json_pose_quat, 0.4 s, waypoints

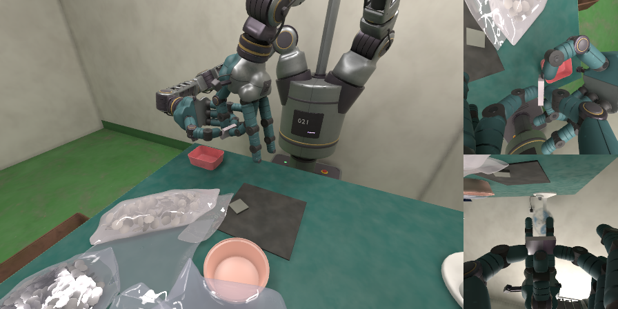R 701 -187 186, 23 97 -9, -97 23 1, 47, tips 0 -39 209, 37 125 232, 0 36 212, -37 137 228. L 704 -175 201, -9 -33 -94, -25 -91 34, 7, tips 0 20 231, 37 -148 219, 0 -16 234, -37 -150 219. Camera 1276 129 491, -76 -39 -52, -46 89 -1
{"right": {"position": [0.701, -0.187, 0.186], "rotation": [0.529, -0.455, 0.579, 0.421], "gripper": 0.047, "thumb": [0.000, -0.039, 0.209], "index": [0.037, 0.125, 0.232], "middle": [0.000, 0.036, 0.212], "ring": [-0.037, 0.137, 0.228]}, "left": {"position": [0.704, -0.175, 0.201], "rotation": [0.172, 0.976, -0.129, -0.021], "gripper": 0.007, "thumb": [0.000, 0.020, 0.231], "index": [0.037, -0.148, 0.219], "middle": [0.000, -0.016, 0.234], "ring": [-0.037, -0.150, 0.219]}}

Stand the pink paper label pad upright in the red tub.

{"right": {"position": [0.701, -0.187, 0.185], "gripper": 0.050, "thumb": [0.000, -0.041, 0.212], "middle": [0.000, 0.038, 0.217], "ring": [-0.037, 0.138, 0.228]}, "left": {"position": [0.704, -0.175, 0.202], "gripper": 0.000, "thumb": [0.000, 0.016, 0.230], "index": [0.037, -0.134, 0.227], "middle": [0.000, -0.009, 0.232], "ring": [-0.037, -0.146, 0.222]}}
